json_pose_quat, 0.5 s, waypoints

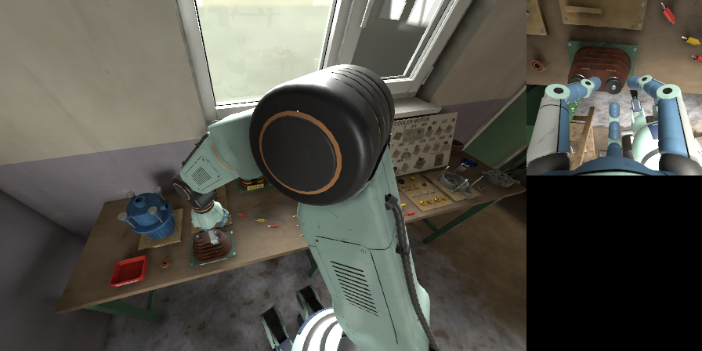R 384 202 862, 1 0 -100, -62 -79 -1, 45, tips 0 -30 146, 27 15 146, -26 15 146. Base. Head -26 46. Camera 51 175 1428, 63 -30 -72, -44 -90 0
{"arm": {"position": [0.384, 0.202, 0.862], "rotation": [0.001, -0.946, 0.325, -0.004], "gripper": 0.045, "thumb": [0.000, -0.030, 0.146], "index": [0.027, 0.015, 0.146], "middle": [-0.026, 0.015, 0.146]}, "base": [0.000, 0.000, 0.000], "head": [-0.451, 0.800]}

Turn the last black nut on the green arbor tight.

{"arm": {"position": [0.353, 0.160, 0.935], "rotation": [0.002, -0.993, 0.120, -0.005], "gripper": 0.067, "thumb": [0.000, -0.042, 0.146], "index": [0.036, 0.021, 0.146], "middle": [-0.036, 0.020, 0.146]}}
